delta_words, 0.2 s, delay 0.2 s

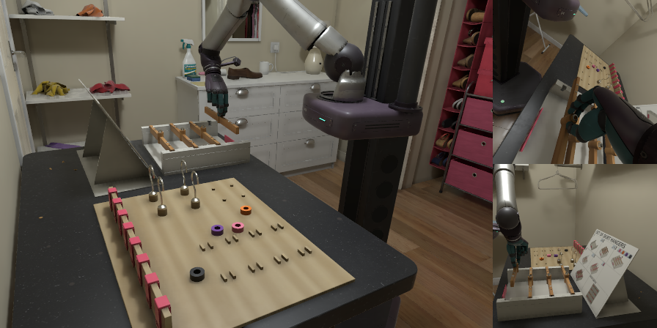R -85 324 1307, -1 100 -1, 33 -1 -95, 14, tips 16 31 124, 24 59 125, 6 60 125, -9 37 62, -21 41 52. Base. Camera 1223, 1 37 93, 100 -3 0

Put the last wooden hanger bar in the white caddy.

R right 7 down 26 away 28 tipaway 0 close 14t501510497i499495499m500494498r500500500l500500500 B500500500
